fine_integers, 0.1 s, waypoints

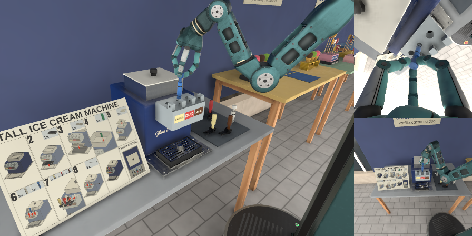R 531 147 1079, 16 20 -97, -97 20 -12, 16, tips 0 -14 150, 15 9 151, -16 9 151. Base. Camera 175 843 1312, 40 -78 -47, -87 -48 5
53120,14685,107923,-18359,22241,735,1644,0,-1433,15047,1481,855,15060,-1570,906,15080,0,0,0

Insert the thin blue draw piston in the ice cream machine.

53273,14639,107665,-18341,22252,699,2906,0,1634,12852,-2318,-1245,11660,2280,-1365,11558,-21,0,-8
